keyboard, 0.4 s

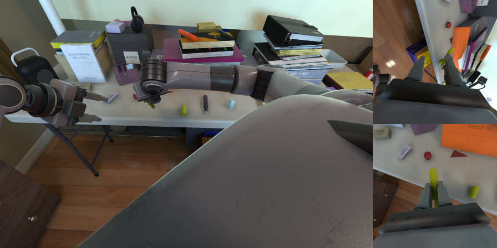R -137 373 479, -29 77 57, 89 0 45, 19. L -251 315 352, 30 71 63, 35 -70 62, 50. Camera 489, 0 73 68, 100 0 0

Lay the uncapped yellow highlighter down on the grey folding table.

R> d28 f22 w40 e16 x19
